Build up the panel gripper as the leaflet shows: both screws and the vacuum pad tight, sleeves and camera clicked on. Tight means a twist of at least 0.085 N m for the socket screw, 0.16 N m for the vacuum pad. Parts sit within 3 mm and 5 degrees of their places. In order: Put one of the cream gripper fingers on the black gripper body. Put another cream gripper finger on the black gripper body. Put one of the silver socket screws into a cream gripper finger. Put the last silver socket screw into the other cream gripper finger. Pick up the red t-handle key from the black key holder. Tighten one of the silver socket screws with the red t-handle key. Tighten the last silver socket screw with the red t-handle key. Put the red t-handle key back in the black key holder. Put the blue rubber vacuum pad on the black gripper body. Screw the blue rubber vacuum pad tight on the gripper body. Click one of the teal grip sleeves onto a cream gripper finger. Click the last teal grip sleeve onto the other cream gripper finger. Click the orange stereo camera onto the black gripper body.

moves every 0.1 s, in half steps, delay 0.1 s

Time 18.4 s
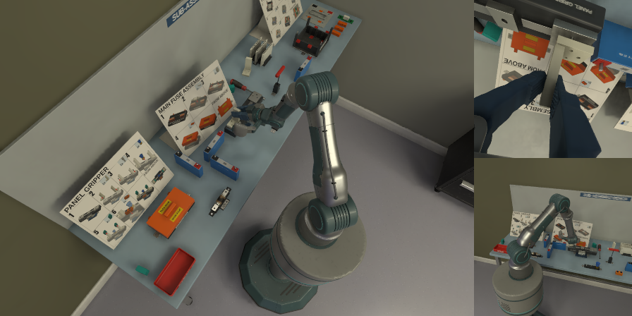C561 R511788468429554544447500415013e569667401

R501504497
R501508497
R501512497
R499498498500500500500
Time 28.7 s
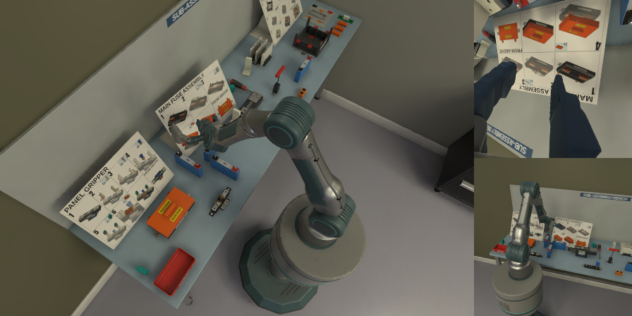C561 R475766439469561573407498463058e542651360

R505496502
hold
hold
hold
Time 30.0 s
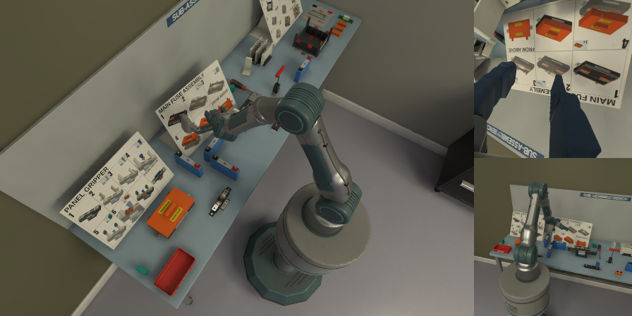C561 R484766453469561573407498463058e552651374

B514445500
B516441500
B517437500
B518433500
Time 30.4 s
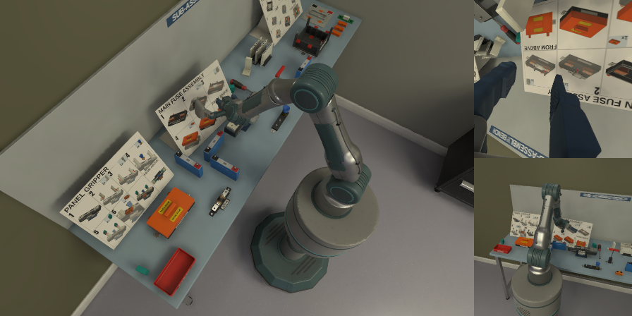C561 R497766472469561573407498463058e564651393

B518430500
B519428500
B519426500
B520425500
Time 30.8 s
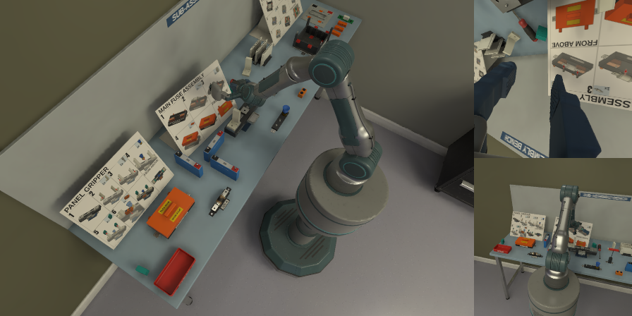C561 R512766497469561573407498463058e580651417

B520425500
B520425500
B520425500
B519427500
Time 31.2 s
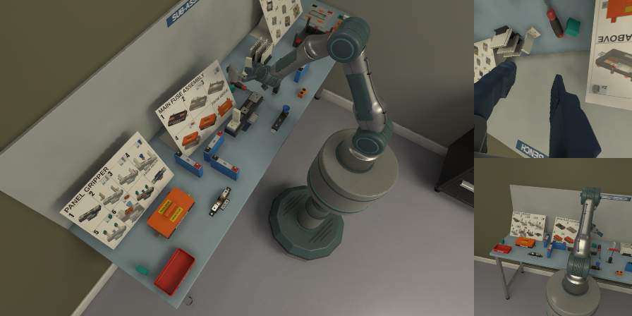C561 R530766523469561573407498463058e597651444

B519429500
B518431500
B518434500
B516437500
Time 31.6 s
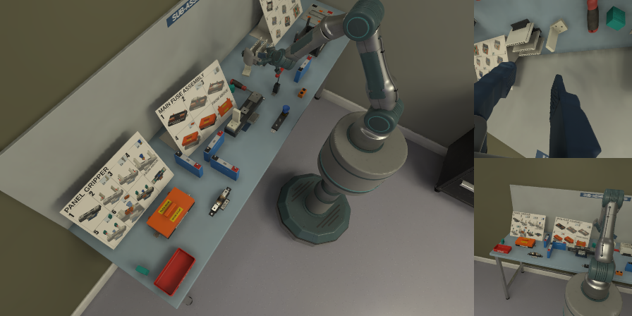C561 R547766549469561573407498463058e614651469

B515441500
B514446500
B513451500
B512457500
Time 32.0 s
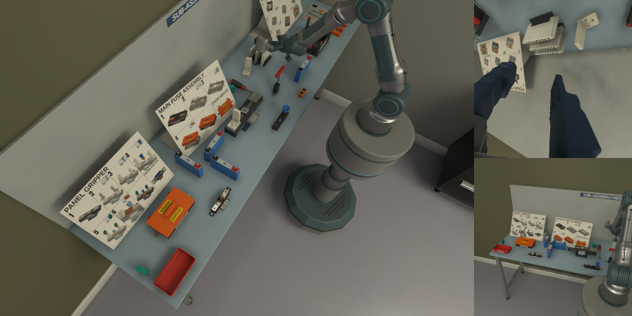C561 R561766570469561573407497463058e628651490

B510462500
B509468500
B507474500
B505481500
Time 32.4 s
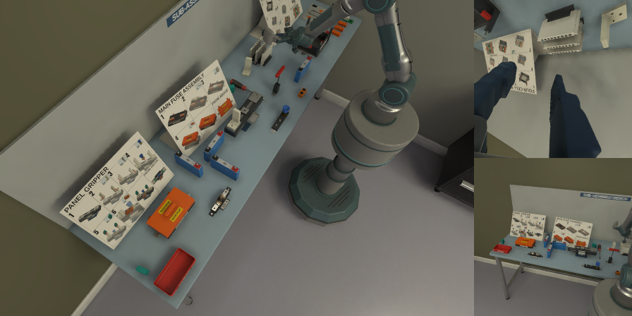C561 R570766584469561573407497463058e637651504

B503488500
B501494500
hold
hold
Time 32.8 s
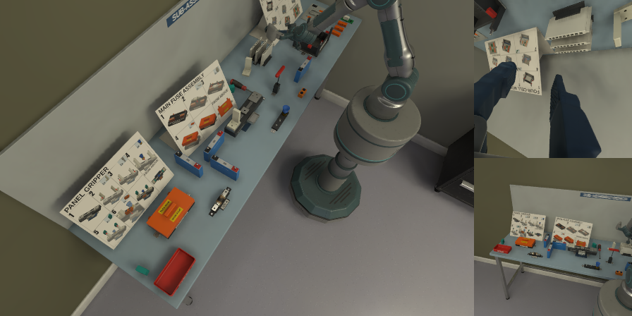C561 R573766589469561573407497463058e640651509

hold
hold
hold
R496502497
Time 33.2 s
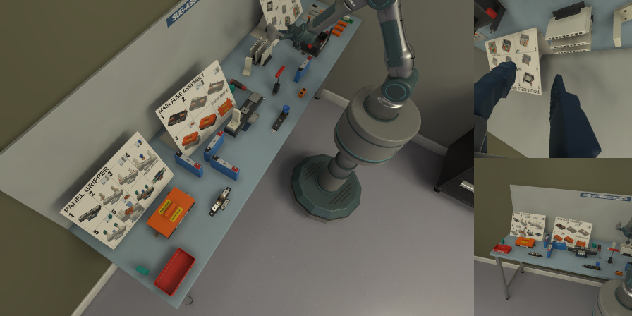C561 R573766588469561573407498463058e640651509

R488506494498500501500
R474514488494496505500
R463520482485490511500
R451526477472486520500
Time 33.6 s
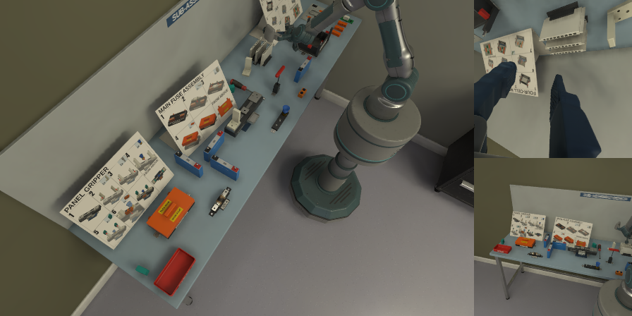C561 R569768587467562571408494461058e639652509

R448526474458486524500
R451526470449494520500
R452526469449500513500
R453522471451504510500
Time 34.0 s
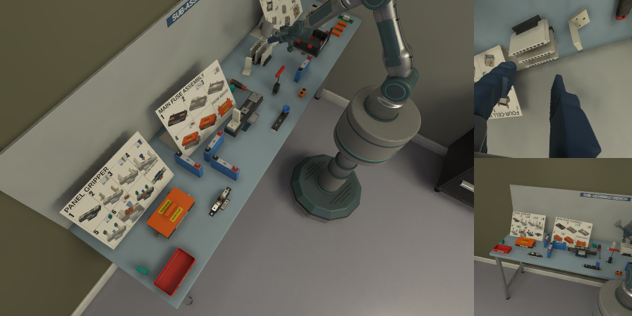C561 R558775582453573549413470462058e638654513

R459520473456508505500
R459518473458508500500
R454518473458508496500
R454522473464508488500
